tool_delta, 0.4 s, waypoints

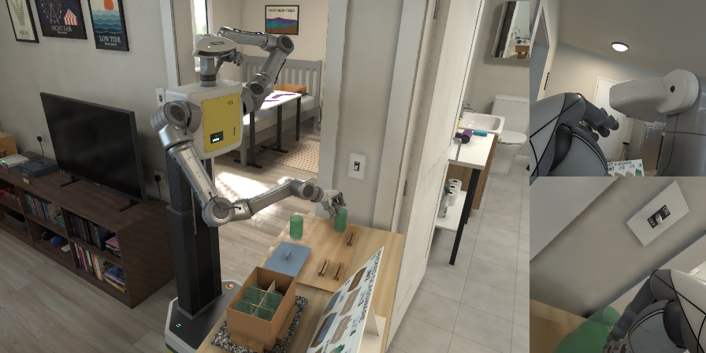R 307 796 1376, 42 91 1, 74 -35 57, 0, tips 17 41 134, 18 54 135, 7 48 77, -11 44 69. L -172 225 1614, -22 48 -85, -75 47 46, 104, tips 9 10 133, 25 -112 135, 6 -113 135, -11 -113 131. Camera 904, 0 41 91, 100 0 0

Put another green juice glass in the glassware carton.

R477476466501497507501t504534485i506471484m500500496r500500496 L500500500500500500500t500500500m500500500
